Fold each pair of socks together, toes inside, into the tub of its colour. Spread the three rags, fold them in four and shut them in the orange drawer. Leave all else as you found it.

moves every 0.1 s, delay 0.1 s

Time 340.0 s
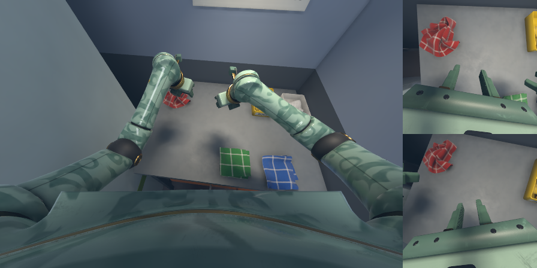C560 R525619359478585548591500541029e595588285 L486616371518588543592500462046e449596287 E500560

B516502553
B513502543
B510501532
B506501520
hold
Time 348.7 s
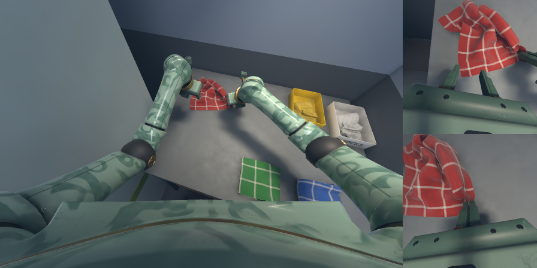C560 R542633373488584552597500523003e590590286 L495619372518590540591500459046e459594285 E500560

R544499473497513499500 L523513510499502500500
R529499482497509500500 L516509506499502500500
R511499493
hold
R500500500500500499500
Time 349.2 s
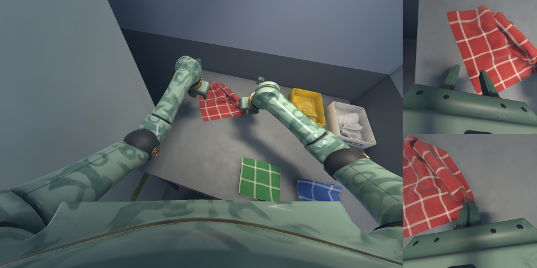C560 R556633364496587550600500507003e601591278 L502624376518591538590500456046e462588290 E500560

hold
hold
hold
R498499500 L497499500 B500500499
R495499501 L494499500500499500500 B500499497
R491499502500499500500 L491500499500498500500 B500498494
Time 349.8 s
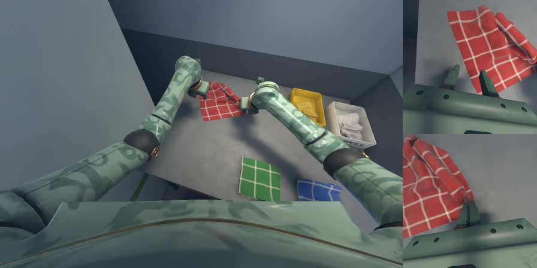C560 R556633365496587550600500508003e601591278 L502624376518591538590500456046e462588290 E500560

R488500503500498500500 L488500499500498500500 B500497491
R485500504500497500500 L484499500500498500500 B499497488
R482500504500497500500 L481499500500497500500 B499496486
R479499505500497500500 L478500499500497500500 B499496485
R477499506501497501500 L476500498500496500500 B500495483
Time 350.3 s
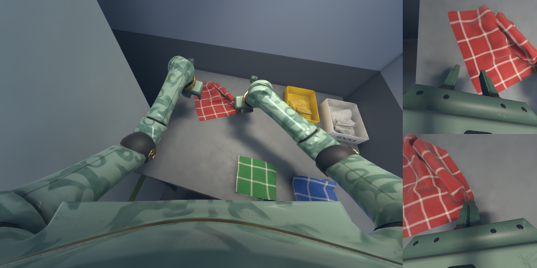C560 R549633366495587549599500512003e596592281 L494624375517591538592500460046e459591288 E500560

R474500506500497501500 L473500498500496500500 B500495481
R472500505500496500500 L472500498500496500500 B499494479
R470499505500496500500 L469499498500496500500 B499494478
R469499505501495500500 L468499496500495500500 B499493477
R468499505500495500500 L467500496500495501500 B499493476
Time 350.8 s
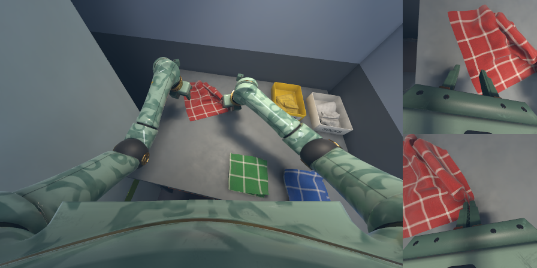C560 R535633369491587549598500518003e586592286 L480624375515591540594500466046e453595286 E500560

R467500505500495500500 L467500496500495501500 B499493476
R467499504500496500500 L467499494500495500500 B499493476
R467499503500495500500 L466500494500495500500 B499493476
R468499502500495500500 L467500493500495500500 B499493476
R470499502501496501500e481494508 L470499493500495500500 B500494478
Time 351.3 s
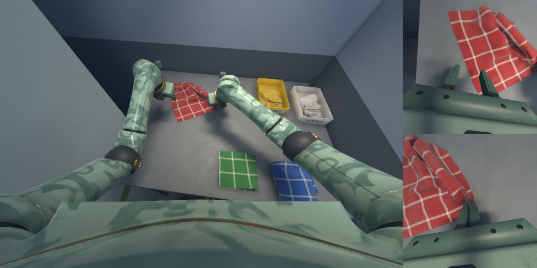C560 R518633372487587548596500527003e574590291 L463624372511591541597500475046e446599282 E500560

R471500502500496501500 L472500493500496500500 B500494479
R472500501500496500500 L472500494500496500500e485504494 B499494479
R474499500500496500500 L474500494500496500500 B499495481
R476499499500497500500 L477499493500497501500 B499495483
R479499500500497500500 L480499494500497500500 B499496485
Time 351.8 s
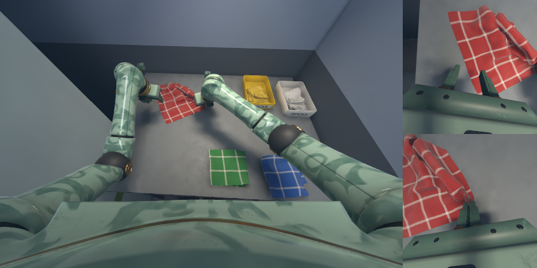C560 R503633373483587547594500535003e563587294 L447624368508590542599500483046e438601278 E500560

R483499500 L483500495500497500500 B500496487
R486499499501498500500 L486500495 B500497489
R489500499 L489500496500499500500 B500497492
R492500499500499500500 L492499497500499500500 B500498494
L496499498 B500499496
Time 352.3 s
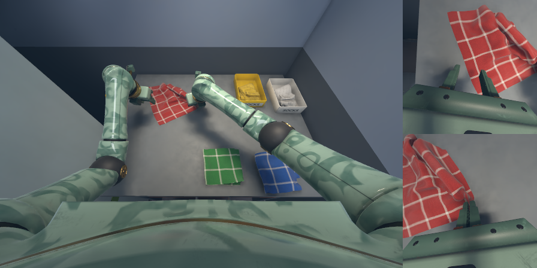C560 R494633372481586547592499538003e556585295 L439624366506590542599500487046e435603275 E500560

R498499500
hold
hold
hold
L510503489497501501500
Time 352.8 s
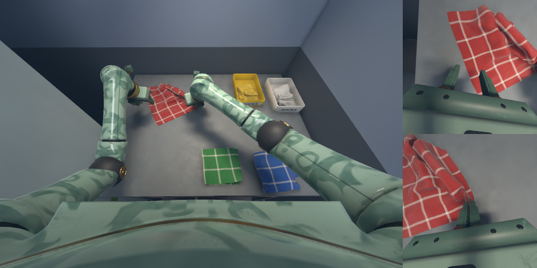C560 R493633372481587546592500539003e555585296 L438624365505591542599500487046e435603275 E500560

L520507479494501501500
L525508474492501501500
L525508475492501501500
L524509475491502501500
L523508476492502501500
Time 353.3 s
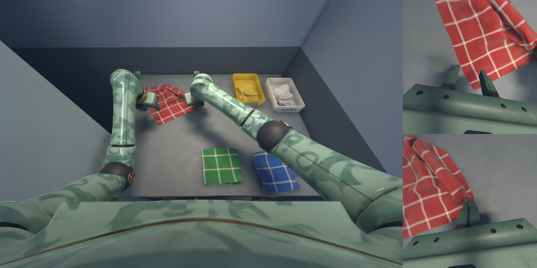C560 R493633372481587546592500539003e555585296 L447627356505594533599500486046e442606272 E500560

L515504484495501501500
hold
hold
hold
hold
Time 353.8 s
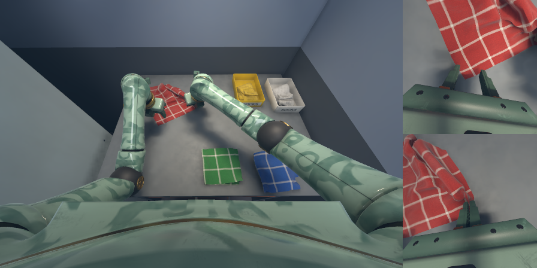C560 R493633372481587546592500539003e555585296 L453630349504597526599500484046e449607269 E500560

hold
L501508502
L501517503
L500518502
L500514500
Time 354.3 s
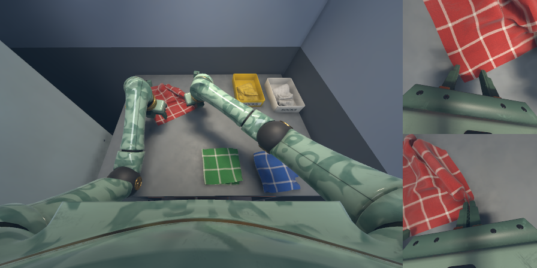C560 R493633372481587546592500539003e555585295 L453634350504597525599500484046e447607269 E500560

L500509499
L500507499
hold
hold
hold
L500502499500500500492
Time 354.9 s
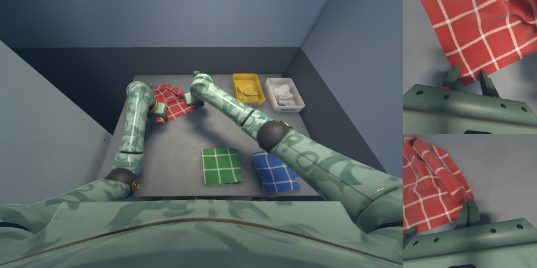C560 R493633372481587546592500539003e555585296 L454638351504597526599500484046e445608268 E500560

hold
hold
L500502500
L500502500499500500494
hold
hold
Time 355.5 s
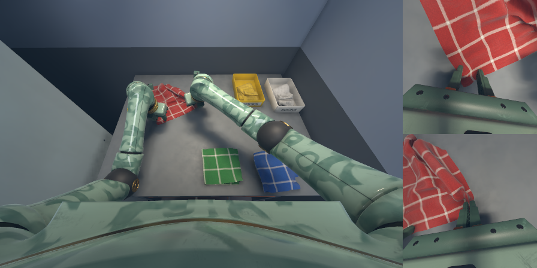C560 R493633372481587546592500539003e555585296 L454638351504597526599500484032e445608268 E500560

hold
L500502499500500500493
hold
hold
hold
L500503499500500500493
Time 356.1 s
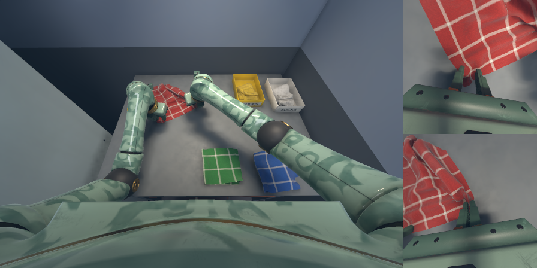C560 R493633372481587546592500539003e555585296 L454638351504597526599500484025e445608268 E500560

hold
hold
hold
L500503499499500500493
hold
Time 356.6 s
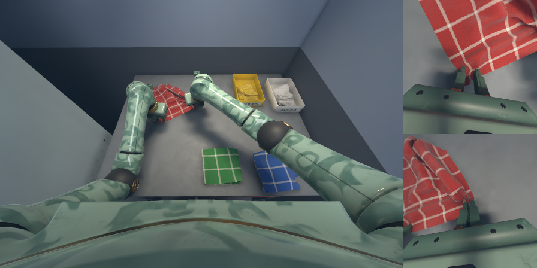C560 R493633372481587546592500539003e555585296 L454638351504596526599500484012e445608268 E500560

hold
hold
L499503500500500500495
hold
L499503499500500500503
hold
